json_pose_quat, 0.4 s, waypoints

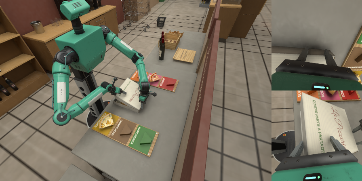R 388 -64 116, 18 58 -80, 98 -1 21, 93. L 615 -65 43, 0 -17 -99, -1 -99 17, 56. Base. Camera 916 -741 984, -34 62 -71, 90 43 -5
{"right": {"position": [0.388, -0.064, 0.116], "rotation": [0.141, -0.652, -0.688, -0.286], "gripper": 0.093}, "left": {"position": [0.615, -0.065, 0.043], "rotation": [0.084, 0.996, -0.007, 0.003], "gripper": 0.056}, "base": [0.000, 0.000, 0.000]}

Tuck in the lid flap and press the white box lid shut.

{"right": {"position": [0.391, -0.064, 0.096], "rotation": [0.171, -0.668, -0.678, -0.255], "gripper": 0.090}, "left": {"position": [0.613, -0.065, 0.043], "rotation": [0.085, 0.996, -0.009, -0.001]}}
